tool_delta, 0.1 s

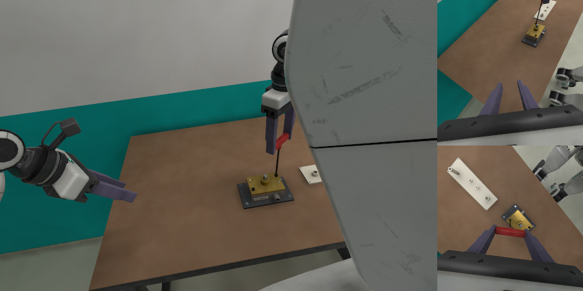R 140 401 520, 0 100 0, -68 0 -73, 77. L -260 404 368, 36 84 40, 74 0 -67, 42. Base. Camera 586, -5 61 79, 100 8 0

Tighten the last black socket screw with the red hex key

R500500504500500499490 L500500500 B500500500
